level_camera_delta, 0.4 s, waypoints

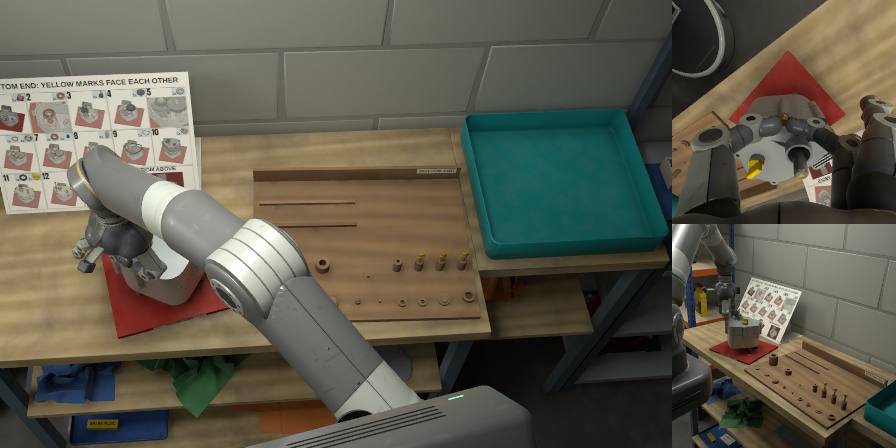R -324 1272 719, 0 100 0, -86 0 51, 4, tips 0 -15 158, 30 105 171, 0 12 160, -30 105 172. Base. Camera 1441, 4 84 54, 100 -4 0

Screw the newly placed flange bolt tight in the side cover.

R501500500500486500501t500499500i500501498m500501500r500501499 B500500500
